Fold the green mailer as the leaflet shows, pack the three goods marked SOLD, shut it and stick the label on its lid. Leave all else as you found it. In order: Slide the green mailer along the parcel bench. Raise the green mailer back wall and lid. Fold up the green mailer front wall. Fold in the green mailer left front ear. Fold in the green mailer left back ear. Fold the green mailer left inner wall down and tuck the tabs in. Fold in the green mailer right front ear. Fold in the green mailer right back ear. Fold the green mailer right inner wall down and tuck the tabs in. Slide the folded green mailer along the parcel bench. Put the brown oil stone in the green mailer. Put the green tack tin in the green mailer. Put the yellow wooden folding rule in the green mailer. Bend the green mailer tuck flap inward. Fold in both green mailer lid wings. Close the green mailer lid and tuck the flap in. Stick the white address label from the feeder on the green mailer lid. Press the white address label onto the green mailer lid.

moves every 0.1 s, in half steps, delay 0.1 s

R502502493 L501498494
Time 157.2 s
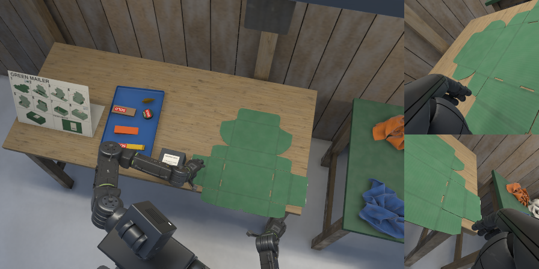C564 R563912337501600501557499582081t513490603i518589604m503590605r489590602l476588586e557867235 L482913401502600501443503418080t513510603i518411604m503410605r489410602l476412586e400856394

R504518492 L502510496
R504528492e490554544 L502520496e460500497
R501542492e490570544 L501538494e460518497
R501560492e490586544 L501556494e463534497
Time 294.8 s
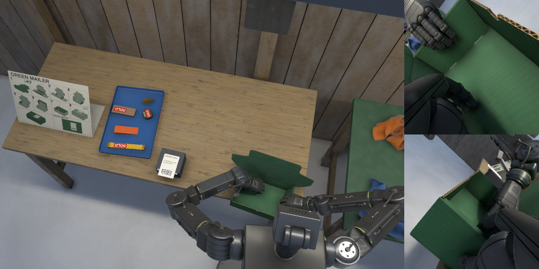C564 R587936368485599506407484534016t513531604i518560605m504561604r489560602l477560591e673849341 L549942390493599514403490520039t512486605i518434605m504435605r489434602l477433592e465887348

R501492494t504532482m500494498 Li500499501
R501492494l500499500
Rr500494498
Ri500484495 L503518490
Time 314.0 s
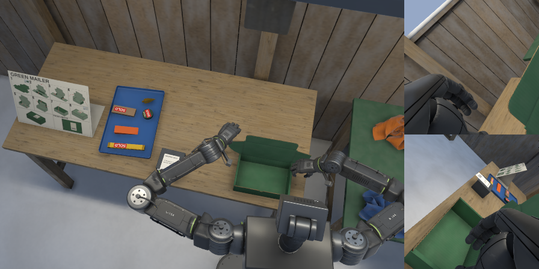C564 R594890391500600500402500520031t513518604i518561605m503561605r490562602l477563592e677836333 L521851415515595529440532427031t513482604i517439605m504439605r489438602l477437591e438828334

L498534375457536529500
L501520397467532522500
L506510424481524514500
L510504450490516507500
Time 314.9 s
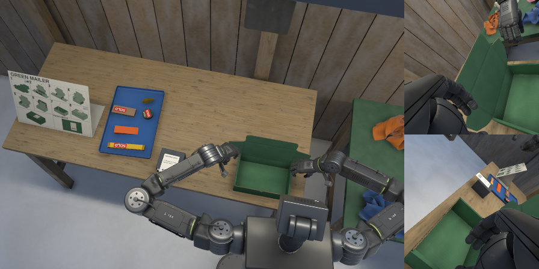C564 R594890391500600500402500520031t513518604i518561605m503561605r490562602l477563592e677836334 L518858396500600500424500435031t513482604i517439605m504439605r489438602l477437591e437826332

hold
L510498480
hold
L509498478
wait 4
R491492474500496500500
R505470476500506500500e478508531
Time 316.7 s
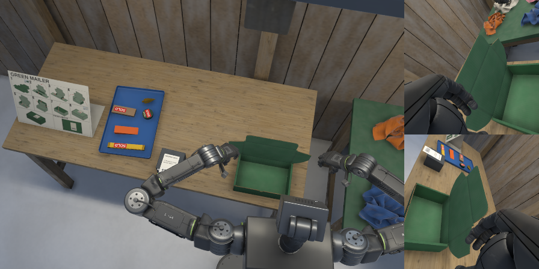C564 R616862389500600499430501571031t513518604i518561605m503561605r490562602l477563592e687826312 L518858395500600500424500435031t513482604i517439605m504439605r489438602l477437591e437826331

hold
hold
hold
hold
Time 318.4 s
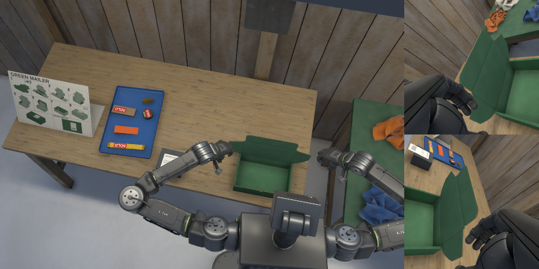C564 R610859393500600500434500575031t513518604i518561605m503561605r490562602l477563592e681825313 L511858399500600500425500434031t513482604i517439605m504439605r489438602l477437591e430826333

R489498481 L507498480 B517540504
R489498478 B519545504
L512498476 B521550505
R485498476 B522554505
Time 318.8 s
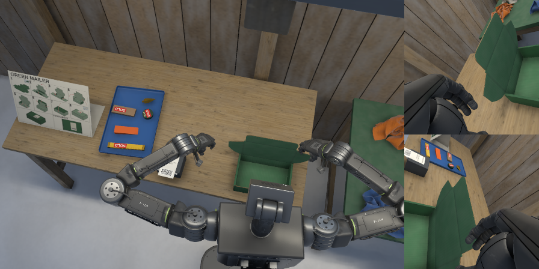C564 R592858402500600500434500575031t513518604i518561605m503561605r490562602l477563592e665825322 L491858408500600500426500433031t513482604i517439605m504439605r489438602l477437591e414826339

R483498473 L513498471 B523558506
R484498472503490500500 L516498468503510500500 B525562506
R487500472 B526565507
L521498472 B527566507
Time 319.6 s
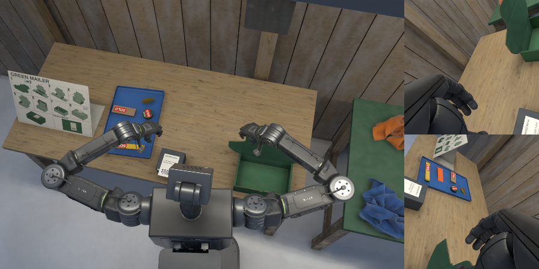C564 R533856417500600503428498570031t513518604i518561605m503562605r490562602l477563592e611825352 L437856419500600504425502434031t513482604i517439605m504439605r489438602l477437591e361827363

R509526583493508500500 L482528587492492499500 B528570504
R518520541 B531575501
B538577502
L507480455 B531568501
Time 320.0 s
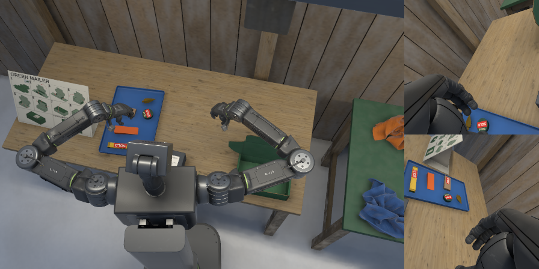C564 R504860443500600498429501571031t513518604i518561605m503562605r490562602l477563592e583827368 L405860443500600499429499430031t513482604i517439605m504439605r489438602l477437591e335828374

B519557510
B517551509
B518546507
B518542505
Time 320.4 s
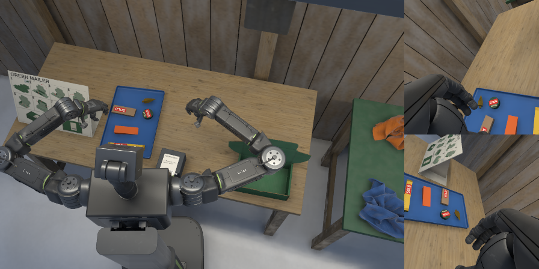C564 R478858449500600500429500570031t513518604i518561605m503562605r490562602l477563592e554828385 L378858448500600500430500429031t513482604i517439605m504439605r489438602l477437591e308828384

B515537504
B512531503
B510525503
B508520503
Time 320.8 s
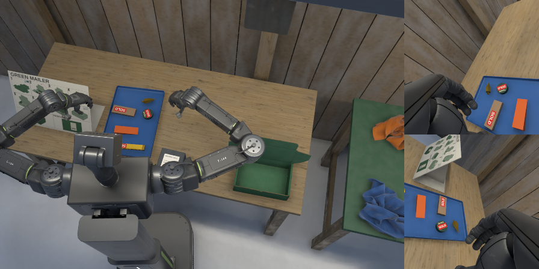C564 R461858457500600500428500569031t513518604i518561605m503562605r490562602l477563592e537828393 L361858454500600500431500428031t513482604i517439605m504439605r489438602l477437591e291828389

B506514502
B503507500
hold
hold
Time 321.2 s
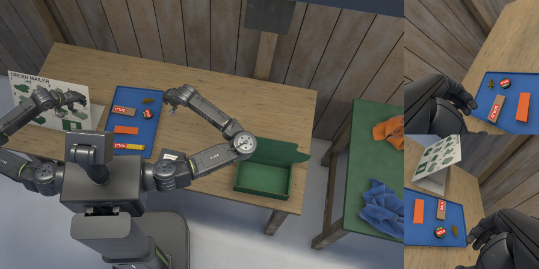C564 R455859460500600500428500569031t513518604i518561605m503562605r490562602l477563592e530828397 L355859457501600500431500427031t513482604i517439605m504439605r489438602l477437591e284828391

hold
hold
hold
L499508506500498500500t500501500i500499500m500499500r500499500l500499500
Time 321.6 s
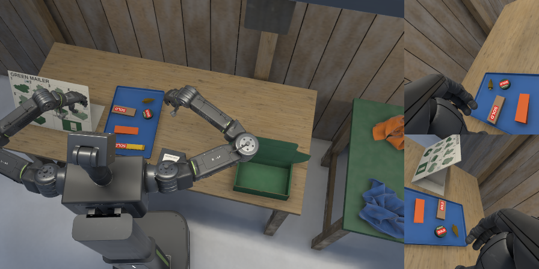C564 R456859459500600500428500569031t513518604i518561605m503562605r490562602l477563592e530828396 L357858456500600500431500427031t513482604i517439605m504439605r489438602l477437591e285828391

L516540525500490500500t500507500i500493500m500493500r500494500l500493500
L533580548500480500500t500513500i500488500m500488500r500488500l500488500
L547612570500474500500t500517500i500484500m500484500r500485500l500486498
L551626579500470500500r500488500
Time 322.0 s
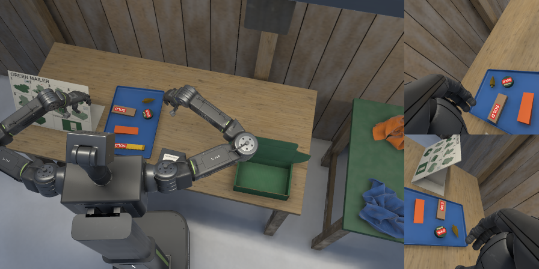C564 R456859459500600500428500569031t513518604i518561605m503562605r490562602l477563592e530828396 L359866461500600500436500423048t512491604i517430605m503430605r489430602l477427592e286831394

L553632583501468502500
L553632583503468500500i500498500l500498500
L552632581503466500500
L552632581503468500500e587572558
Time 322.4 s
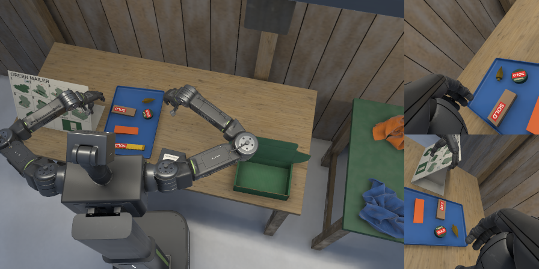C564 R456859459500600500428500569031t513518604i518561605m503562605r490562602l477563592e530828396 L367887475500600499450499413067t512501604i517421605m503421605r489421602l477420590e296842406

L552630581503468500500e595568555
L551626579503470500500
L550620578503472500500
L548614572503476500500
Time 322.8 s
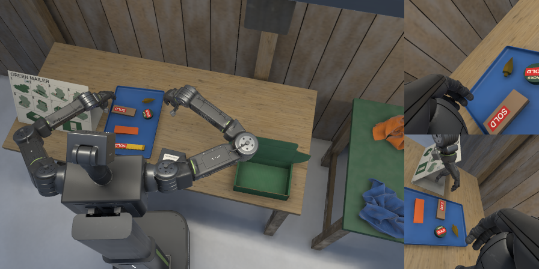C564 R456859459500600500428500569031t513518604i518561605m503562605r490562602l477563592e530828396 L375908489500600499466499406067t512501604i518421605m503421605r489420602l477420590e310853415

L539608560503480500500
L530602545503486500500
L517596527503490500500
L508588511
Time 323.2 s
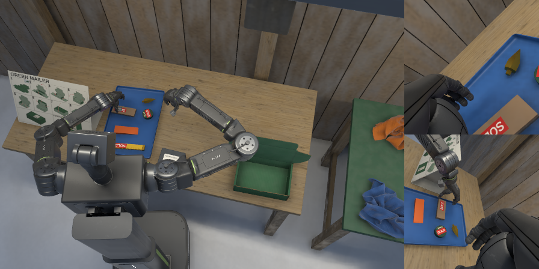C564 R456859459500600500428500569031t513518604i518561605m503562605r490562602l477563592e530828396 L382926499500600499476499403067t512501604i518421605m503421605r489420602l477420590e327862420

L502562503
hold
hold
hold
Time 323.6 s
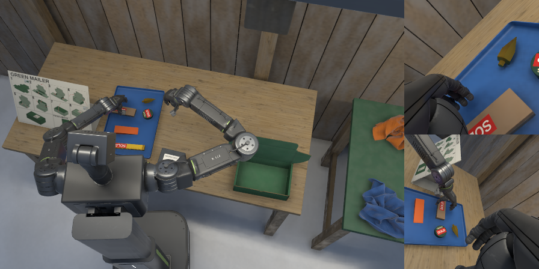C564 R456859459500600500428500569031t513518604i518561605m503562605r490562602l477563592e530828396 L382935500500600500478500402067t512501604i518421605m503421605r489420602l477420590e334866420

L498500497
hold
L498508497t500494500i500506500m500505500r500505500l500503501
L499522498
L500532497t500494500i500506500m500505500r500505500l500503501
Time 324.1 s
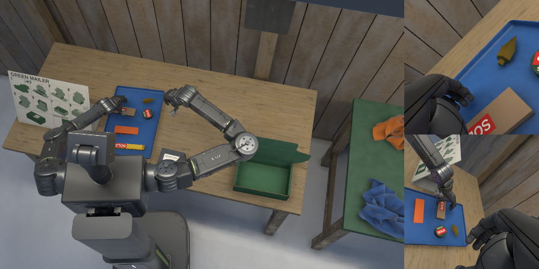C564 R456859459500600500428500569031t513518604i518561605m503562605r490562602l477563592e530828396 L382936500500600500478500402062t512498604i517424605m503423605r489423602l477422590e335866420

L500536497t500494500i500506500m500505500r500505500l500507501
L499528496500502500500t500494500i500506500m500505500r500505500l500508501
L498518497t500495500i500505500m500505500r500505500
Lt500495500i500505500m500505500r500505500l499505500
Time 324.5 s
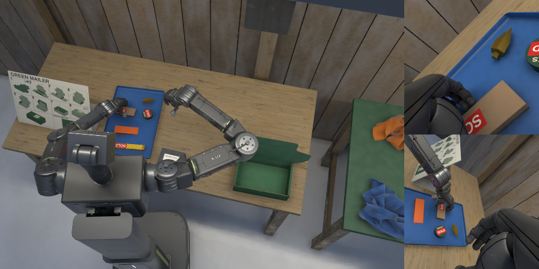C564 R456859459500600500428500569031t513518604i518561605m503562605r490562602l477563592e530828396 L382942500500600500478500403048t513491604i517431605m504430605r489429602l477430592e338868419

Lt500495500i500505500m500505500r500505500l500505500
Lt500501500i500505500m500505500r500505500l500505500
Li500499500m500505500r500505500l500505500
Lt500494500i500502500m500501500r500505500l500503500
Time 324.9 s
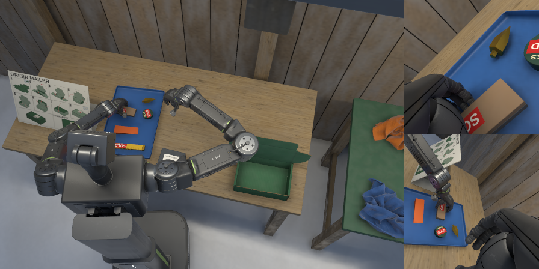C564 R456859459500600500428500569031t513518604i518561605m503562605r490562602l477563592e530828396 L382942500500600500477500403043t512490604i517435605m504435605r489435602l477436592e339868419

Lt501482498i500506499m500501499
Lt502473495i500512498m500503499
Li500512498m500505499r501504499
Lt501475494i500514497m500507498l500502500
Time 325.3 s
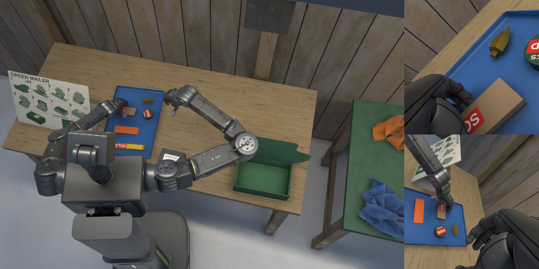C564 R456859459500600500428500569031t513518604i518561605m503562605r490562602l477563592e530828396 L382942500500600500477500403040t513488604i518435605m503435605r489436603l477438592e339868419

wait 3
L498496497
L496496498
hold
L496496498
hold
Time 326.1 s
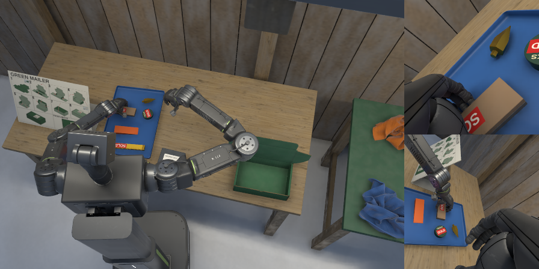C564 R456859459500600500428500569031t513518604i518561605m503562605r490562602l477563592e530828396 L382942500500600500477500403039t513488604i518435605m503435605r490436602l477440592e338868419

hold
hold
Rt500494500i500506500m500505500r500505500l500506500 L502488496500498500500e496492505
Rt500488500i500511500m500511500r500511500l500512500 L504478495
Rt500484500i500516500m500516500r500516500l500515498 L504464495502498499500
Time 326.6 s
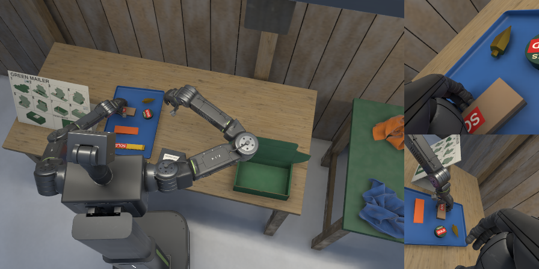C564 R456859459500600500428500569033t513517604i518562605m503563605r489563602l477564592e530828396 L382942500500600500477500403039t513488605i518435605m503435605r490436602l477440592e338868419

R493504500t500482500i500517500m500517500r500515500l500514496 L501450494t499475494m500506499
R473538520500506500500i500511500r500512500 L499432496
R446578542500510500500i500506500 L498418494
R428612560500514500500 L491408487500502500500
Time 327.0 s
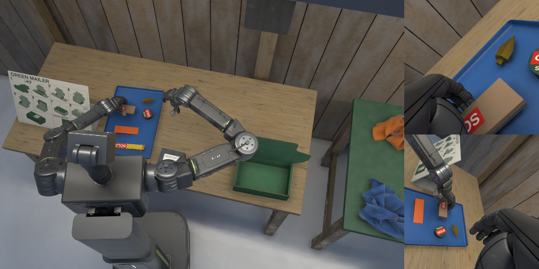C564 R455860460500600500428500569072t513497605i518582605m503581605r489581603l477582589e529829397 L383935499500600500478500402039t513488604i518435605m503435605r490436602l477440592e334866420

R418624568502514499500 L481404474498506501500
R415628570503516500500 L470398455498512501500e419456488
R414628568503516500500 L459390438500518500500e405450478
R414630566503516500500 L452384424499524498500e398444469
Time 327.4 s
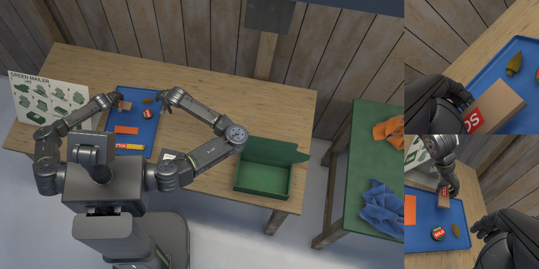C564 R444879471500600499434500575076t513495604i518584605m503583605r489584603l477583588e520839410 L381920496500600501476500403039t512488604i518435605m503435605r490436602l477440592e324861419

R414630566503516500500 L448380416499526498500e397438461
R415628567503516500500 L447374415497530500500
R418624568503516500500 L446370413498532501500
R421618565503514500500 L445368411498532501500
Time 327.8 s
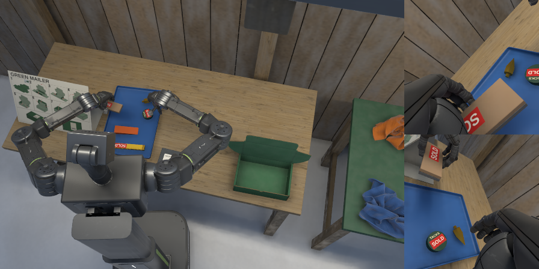C564 R430900482499600499440500580076t513495604i518584605m503583605r489584603l477583588e505851419 L373901484500600501463501407039t512488604i518435605m503435605r490436602l477440592e307852413

R428614560503512498500 L446366410498532501500
R438606551503510498500e393542527 L446364410497532500500
R451602538503508500500 L446364410497534500500
R469596525 L446366410497534500500
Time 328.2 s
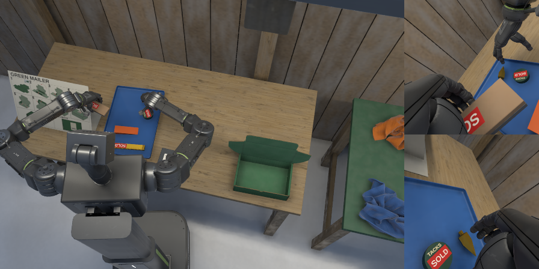C564 R418919492500600499446501584076t513495604i518584605m503583605r489584603l477583588e487861425 L364880470500600501448501415039t512488604i518435605m503435605r490436602l477440592e293840403

R485588513 L450372415500532500500
R497564502 L465406439500524500500
L481446464t502475494m501507499r500504499
hold
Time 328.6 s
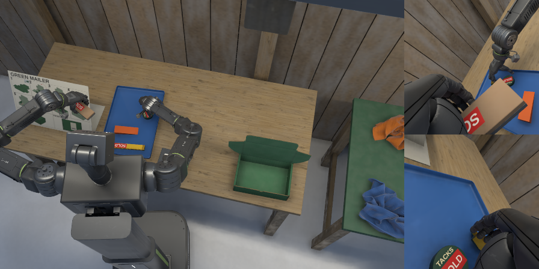C564 R413933496499600500448500585076t513495604i518584605m503583605r489584603l477583588e476866425 L356860457500600501434501425039t512488604i518435605m503435605r490436602l477440592e285830391

R503504500
hold
R502498499
hold
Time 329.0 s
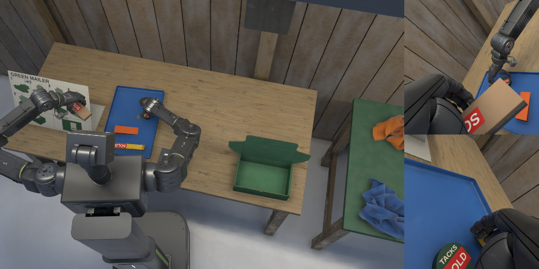C564 R413935496499600500448499585076t513495604i518584605m503583605r489584603l477583588e476867425 L355858456500600500432500427039t513488605i518435605m504435606r489436602l477440592e284829390

hold
R503494498 L505496496
hold
R502494499 L506498498
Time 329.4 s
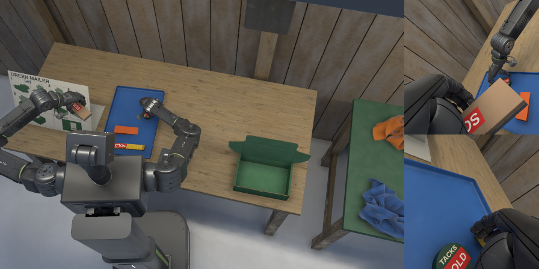C564 R413935496499600500448499585076t513495604i518584605m503583605r489584603l477583588e476866425 L355858456500600500432500427039t513488605i518435605m504435606r489436602l477440592e284829390

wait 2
R502498496
L502496496
R504504495t500505500i500496500m500495500r500498499l500497501
R503520490500500497500t500506500i500495500m500494500r500496499l500496502
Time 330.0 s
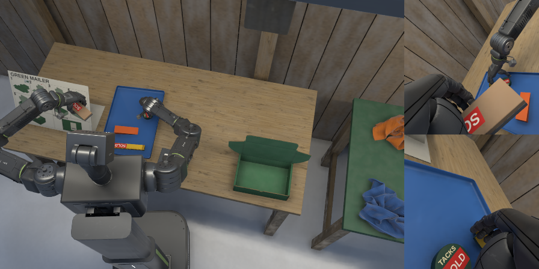C564 R413935496499600500448499585076t513495604i518584605m503583605r489584603l477583588e476866425 L355858456500600500432500427039t513488605i518435605m504435606r489436602l477440592e284829390

R503536488500498497500r500496500l499497501
R502540489t500505500i500496500m500495500r500494500l500497501
R502534493t500505500i500495500m500495500r500494500l500496502
R502520496t500506500m500495500r500495500l500495501
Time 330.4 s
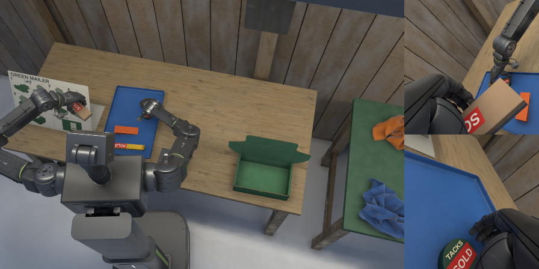C564 R414939495501600500447500585064t513501604i518578605m503577605r489579602l477578591e475868424 L355858456500600500432500427039t513488605i518435605m504435606r489436602l477440592e284829390

R503510498t500505500i500495500m500495500r500495500l499495500
Rt500505500i500495500m500495500r500495500l500495500
Rt500499500i500495500m501500500r500495500l500495500
Rt500503500i500499500m501500500r500495500l500498500
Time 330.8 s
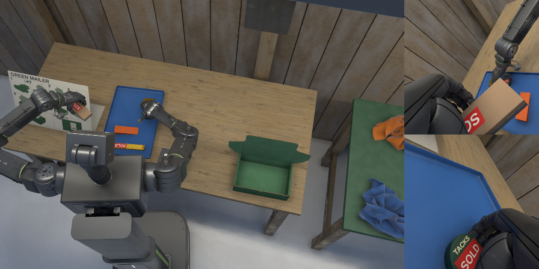C564 R414942495501600500447500585054t513506604i518572605m503572605r490572602l477571592e473869424 L355858456500600500432500427039t513488605i518435605m504435606r489436602l477440592e284829390

Rt500513500i500496500m500497500
Rt501523498i499491500m500494500
R500498497t501526496i499488499m500493499
Ri499487499m500492499
Ri500485499m500490499r500499500l500499500
Rt502523496
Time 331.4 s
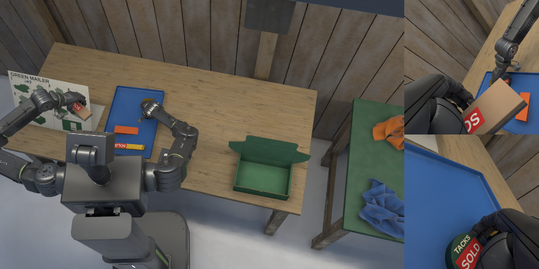C564 R414942495501600500447500585051t513509605i518572605m503573605r490567602l477569592e473869424 L355858456500600500432500427039t513488605i518435605m504435606r489436602l477440592e284829390

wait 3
R500500497
hold
hold
R500494497
R500484497
R502468499
R502452499
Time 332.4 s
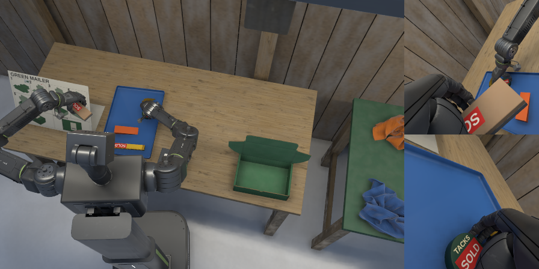C564 R414941495501600500447500585051t513508605i518572606m503572605r490567602l477568592e473869424 L355858456500600500432500427039t513488605i518435605m504435606r489436602l477440592e284829390

R503434498
R504420495e534468512
R515408487500498500500e550462510
R527400475500496500500
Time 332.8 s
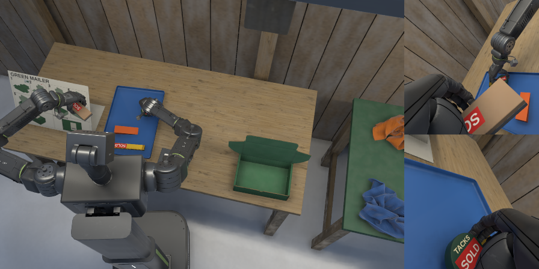C564 R414932495501600501447500585051t513508605i518572606m503572606r490567602l477568592e478866425 L355858456500600500432500427039t513488605i518435605m504435606r489436602l477440592e284829390

R545396460500494500500
R558392447498492501500
R568386437498490501500
R575380433498486501500
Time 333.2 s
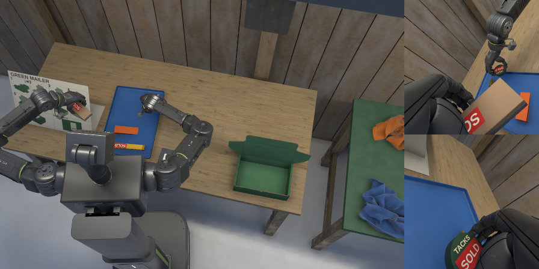C564 R419916490501600501445499584051t513508605i518572606m503572606r490567602l477568592e491860424 L355858456500600500432500427039t513488605i518435605m504435606r489436602l477440592e284829390

R578376428499484498500
R581370428499484498500e600424457
R582368425497484500500e595420450
R582366425497484500500e587420443
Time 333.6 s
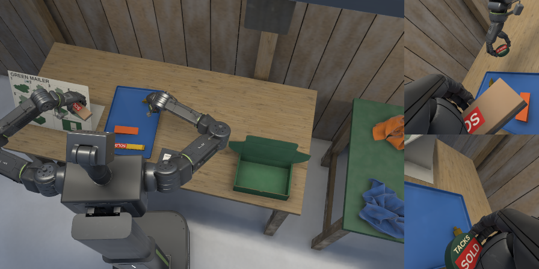C564 R431897479501600501439499579051t513508605i518572606m503572606r490567602l477568592e508850418 L355858456500600500432500427039t513488605i518435605m504435606r489436602l477440592e284829390

R582368425497484500500e580422436
R580366426498484501500
R582368425498484501500
R577374429497484500500
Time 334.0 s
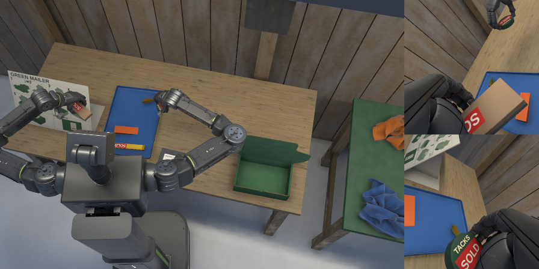C564 R444875468500600501432500574051t513508605i518572606m503572606r490567602l477568592e522837408 L355858456500600500432500427039t513488605i518435605m504435606r489436602l477440592e284828390

R555408447499488498500
R530448470
hold
Rt500524496i499486499m501491498
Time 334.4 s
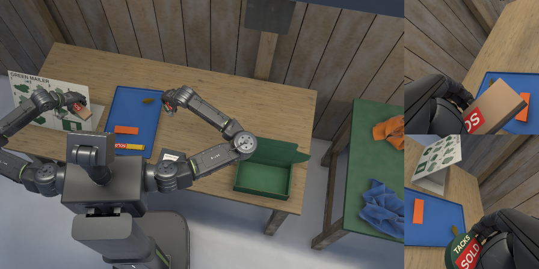C564 R454859459501600501427500569051t513508605i518572606m503572606r490567602l477568592e529829398 L355858455500600501432500427039t513488605i518435605m504435606r489436602l477440592e284828390

hold
hold
B499498500
B497494498
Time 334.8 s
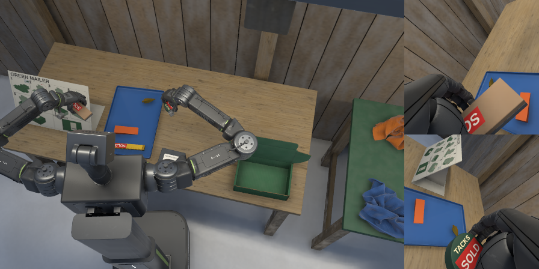C564 R455859459501600500427500569051t513509605i518572606m503572605r490567602l477568592e529828397 L355858456500600500432500427039t513488605i518435605m504435606r489436602l477440592e284828390

B495487497
B492480495
B489473494
B486466492
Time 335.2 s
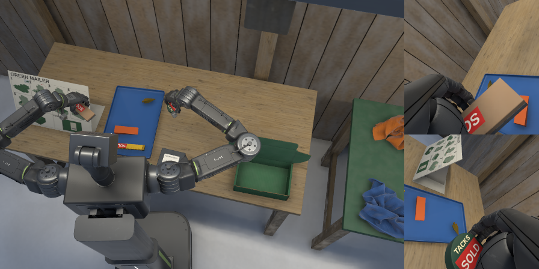C564 R460858457501600500428501569051t513509605i518572606m503572605r490567602l477568592e535828394 L360858454500600500431501427039t513488605i518435605m504435606r489436602l477440592e289828389

B484460491
B481455489
B479451488
B477446487
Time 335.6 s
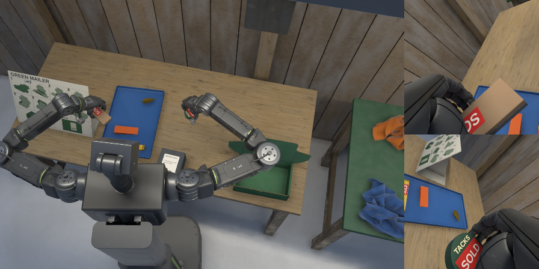C564 R480858449501600500430500571051t513509605i518572606m503572605r490567602l477568592e553828385 L380858449500600500429500429039t513488605i518435605m504435606r489436602l477440592e307828386

B476442486
B474438484
B470436481
B469435482
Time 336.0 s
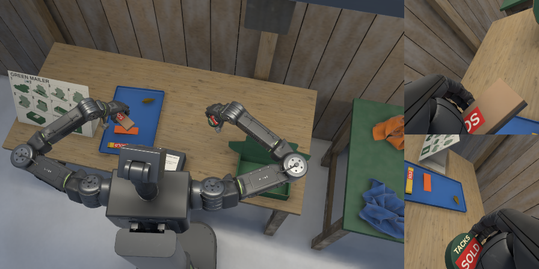C564 R506859440502600500432501574051t513509605i518572606m503572605r490567602l477568592e579828368 L406859444501600500427500432039t513488605i518435605m504435606r489436602l477440592e334828381

R523494463502500503500 B469432485
L515488469501500502500t500475494i499513498m500507498 B470430487
B471430487
B473433485
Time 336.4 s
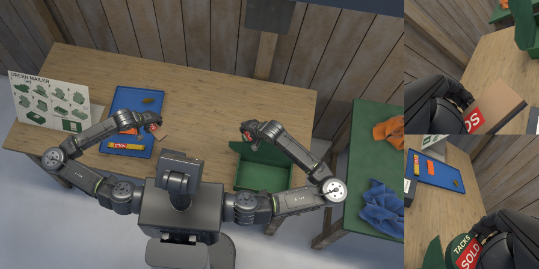C564 R542858419501600500436500577051t513509605i518572606m503572605r490567602l477568592e611826341 L443858429500600501423501436039t513488605i518435605m504435606r489436602l477440592e363827372

R492506530t502524496i498486499r500499500 B474436484
B478432492
B483431494
B479442485
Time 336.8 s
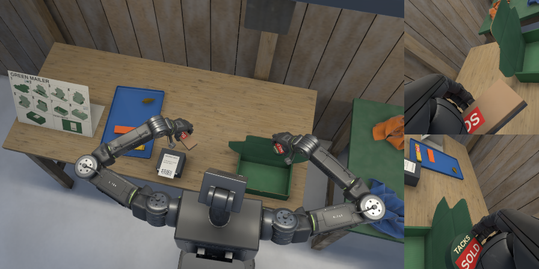C564 R570861411501600497440503580051t513509605i517572606m503572605r489567602l477568592e637827324 L472862425500600497421498439039t513487604i517435605m504435605r489436602l477440592e391827360

B475451481
R489488451r500497500 B475458482
L504504465502516499500 B481462488
R450502502500486497500 L497512485499514498500 B486467492
